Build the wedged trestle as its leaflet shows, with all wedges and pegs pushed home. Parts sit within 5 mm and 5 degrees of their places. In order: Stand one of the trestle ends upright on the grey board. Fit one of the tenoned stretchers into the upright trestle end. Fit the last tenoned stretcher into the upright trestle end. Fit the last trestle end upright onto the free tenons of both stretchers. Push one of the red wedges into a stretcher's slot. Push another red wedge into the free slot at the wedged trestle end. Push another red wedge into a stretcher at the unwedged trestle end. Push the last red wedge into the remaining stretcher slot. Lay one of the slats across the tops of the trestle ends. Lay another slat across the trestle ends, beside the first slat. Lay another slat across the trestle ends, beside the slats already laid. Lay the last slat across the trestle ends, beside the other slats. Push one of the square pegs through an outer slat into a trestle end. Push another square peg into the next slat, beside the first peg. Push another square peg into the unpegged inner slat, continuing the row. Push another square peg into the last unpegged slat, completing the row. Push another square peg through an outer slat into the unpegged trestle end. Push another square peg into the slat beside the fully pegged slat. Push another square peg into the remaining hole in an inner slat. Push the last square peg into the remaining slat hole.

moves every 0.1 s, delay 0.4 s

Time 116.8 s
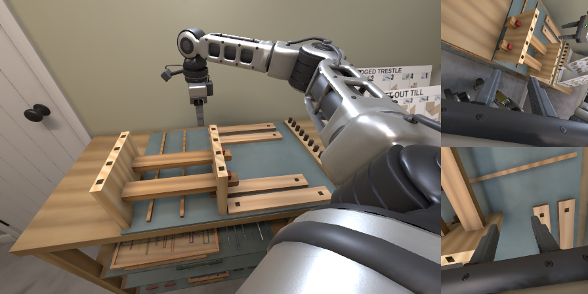C540 R485574371500600501485499599051e550526340 L403536277542572555575438523044e381527181

R542527523
R541528523500500501500
R540532522
R535537520
R528538516
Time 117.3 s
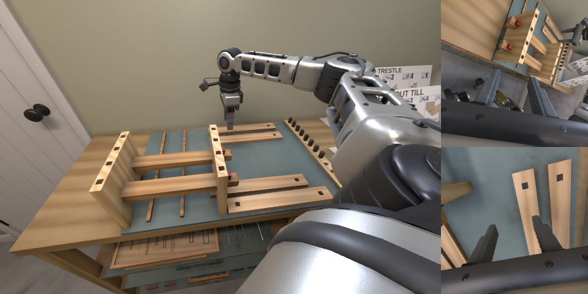C540 R509588385500600500485500599055e563531336 L403536277542572555575438523044e381527181

R516526509
R505511503
hold
hold
hold
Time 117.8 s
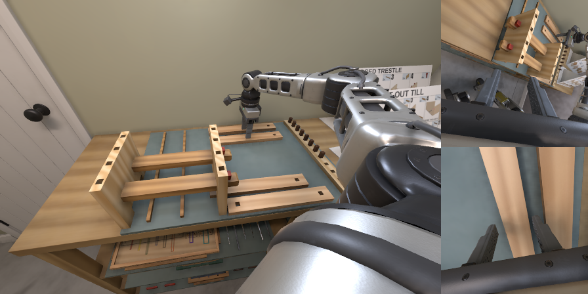C540 R526605394500600500485500599055e566536335 L403536277542572555575438523044e381527181

R500500500
R500502500
R500509499500501500500
R499516499500501499500
R499514499
R500508500
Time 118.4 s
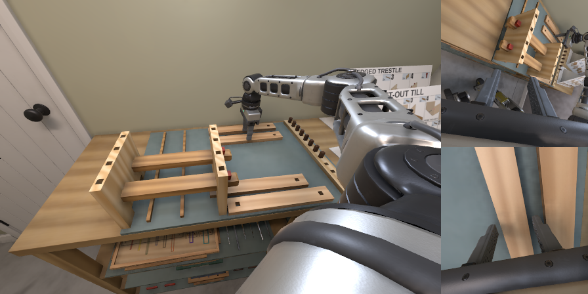C540 R526606394500600500485500599055e566537335 L403536277542572555575438523044e381527182

R500502500
hold
R500500500500500500479
hold
hold
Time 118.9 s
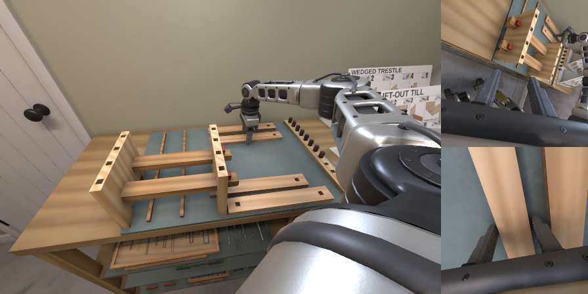C540 R526612394501600500486500599055e565539336 L403536277542572555575438523044e381527182

hold
R499498500
R498486499
R494473497
R484463491e504485499
R475459485
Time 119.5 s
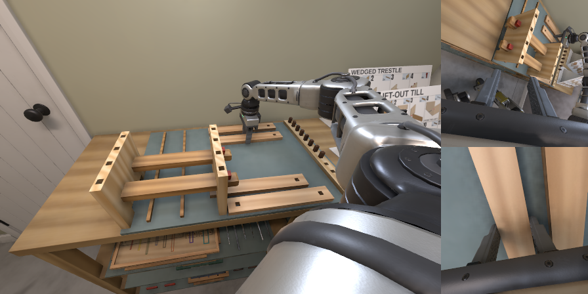C540 R526612394501600500486500599045e565539336 L403536277542572555575438523044e381527181

R468460481
R465463479
R463466478
R463467478
R462468477
